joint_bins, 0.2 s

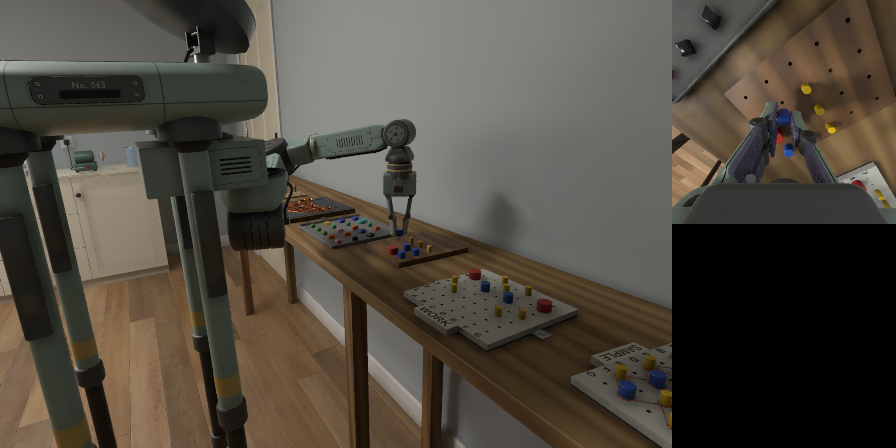R joints -69 103 73 119 70 98 75, 622 50 69, 0 0 -100, 78 -62 0, 16. Torso joints 582. Base. Camera 6 -788 383, 44 86 -28, 88 -46 -4

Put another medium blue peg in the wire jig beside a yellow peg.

137 134 123 131 120 128 115 0 128 128 128 128
